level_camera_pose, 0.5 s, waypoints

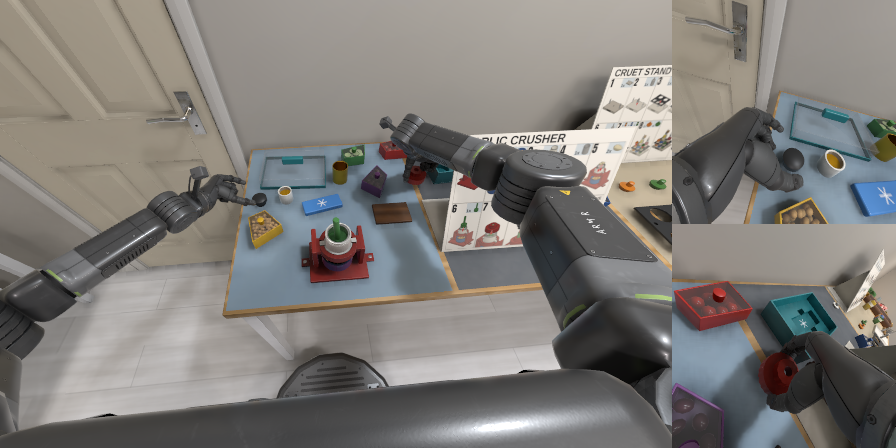R 257 554 608, 0 100 0, 81 0 58, 63, tips 15 8 124, 24 86 125, 6 86 125, -10 41 57, -21 41 52. L -262 530 505, 67 64 37, 49 0 -87, 52, tips 15 -1 124, 15 -92 126, 6 -44 74, -10 -40 66, -22 -39 60. Base. Head -5 53. Camera 598, 0 81 59, 100 0 0
R564638402500600500581500558063t500500500i500500500m500500500r500500500l500500500 L435633376567564537549500413052t500500500i500500500m500500500r500500500l500500500 B500500500 E500500

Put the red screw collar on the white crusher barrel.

R550614395501600500559500581048t501523497i499489499m500488498r500501499 L435632376567564537548500412052i500501500
